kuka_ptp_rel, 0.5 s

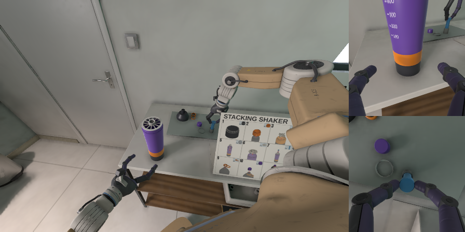R joints 113 65 -126 85 -68 3 -133, 409 -539 99, 16 -8 -98, -46 -89 0, 23, tips 0 -20 146, 0 20 147. L joints 15 14 -49 101 -14 -20 111, 398 -79 86, 53 -82 -24, -84 -54 0, 103, tips 0 60 147, 0 -60 147. Torso joints 516. Base. Head -33 39. Camera 92 -49 576, 65 -42 -63, -54 -84 0

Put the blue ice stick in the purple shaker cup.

R: PTP_REL {A1 2.09, A2 0.03, A3 0.57, A4 0.17, A5 -2.52, A6 0.58, A7 -0.17}
R: GRIP(6.2)
R: SET_thumb({thumb_x 0.0, thumb_y 3.8, thumb_z -1.6})
R: SET_index({index_x 0.0, index_y -5.0, index_z -1.7})
L: GRIP(103.5)
